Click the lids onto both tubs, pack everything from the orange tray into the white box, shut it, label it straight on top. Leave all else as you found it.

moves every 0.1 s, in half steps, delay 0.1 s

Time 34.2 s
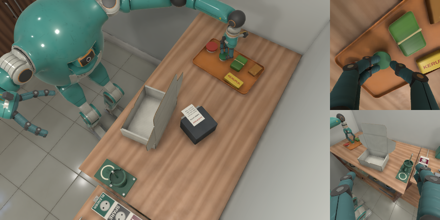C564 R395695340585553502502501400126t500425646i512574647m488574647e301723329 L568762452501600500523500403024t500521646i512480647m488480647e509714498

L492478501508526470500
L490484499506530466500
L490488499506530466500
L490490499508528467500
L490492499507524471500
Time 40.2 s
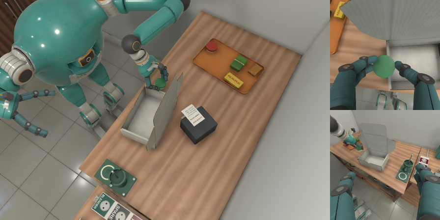C564 R395695340585553502502501400126t500425646i512574647m488574647e301723329 L486741395543589485451509413040t500529645i512476646m488468647e507692462

L457516440500508500500
L472510459500506500500
L484506478
L494502492
hold
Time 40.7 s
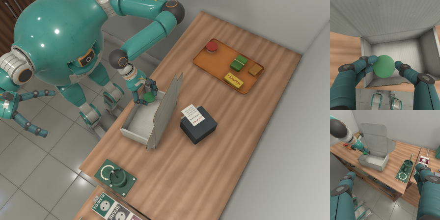C564 R395695340585553502502501400126t500425646i512574647m488574647e301723329 L476744381542589483446509416040t500529645i512477646m488468647e501692446

hold
L495516493
L492534488500498500500
L492554491
L495564493
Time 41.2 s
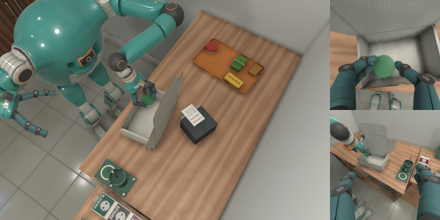C564 R395695340585553502502501400126t500425646i512574647m488574647e301723329 L475747379542589483446509416040t500529645i512477646m488468647e501694444

L499568499
L500564500
L499550501
L500534500
L500524500
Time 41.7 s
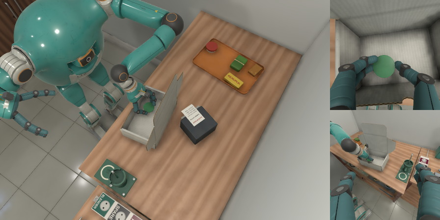C564 R395695340585553502502501400126t500425646i512574647m488574647e301723329 L475764379542589483447509416040t500529645i512477646m488468647e501704442

L500518500
L499510501
hold
L500500500
hold
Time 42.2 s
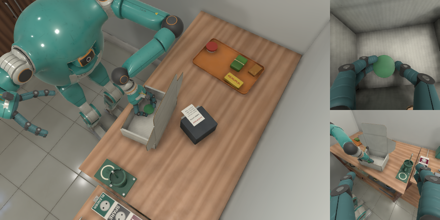C564 R395695340585553502502501400126t500425646i512574647m488574647e301723329 L474768379542589483447509416040t500529645i512477646m488468647e501706442

Lt500496500m500507499
Lt500499500m500502500
Lt500501500i500499500m500499500
Lt500502500i500497500m500498500
Lt500503500i500496500m500497500
Lt500504500i500495500m500496500
